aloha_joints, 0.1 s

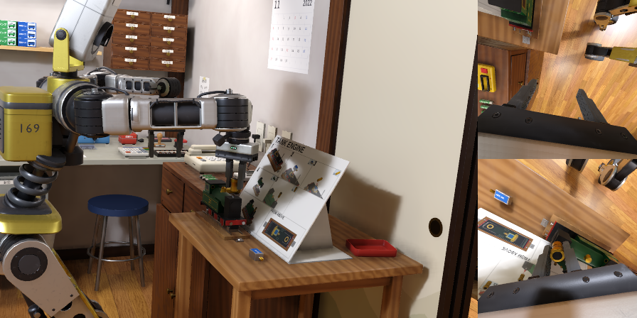R joints 95 28 -98 88 -85 85 -157, 482 -103 152, 0 0 -100, -60 80 0, 23. L joints 94 53 -89 116 -86 93 -32, 392 200 183, 0 0 -100, -100 10 0, 78. Torso joints 358. Base. Camera -321 -1549 537, 48 86 -19, 88 -48 7
[1.645, 0.926, -1.555, 2.026, -1.495, 1.618, -0.567, 0.71, 1.664, 0.482, -1.704, 1.542, -1.486, 1.482, -2.736, 0.21, 0.358, 0.000, 0.000, 0.000]

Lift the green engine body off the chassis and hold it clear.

[1.639, 0.870, -1.556, 1.990, -1.501, 1.614, -0.547, 0.71, 1.685, 0.559, -1.730, 1.610, -1.475, 1.469, -2.411, 0.00, 0.358, 0.000, 0.000, 0.000]
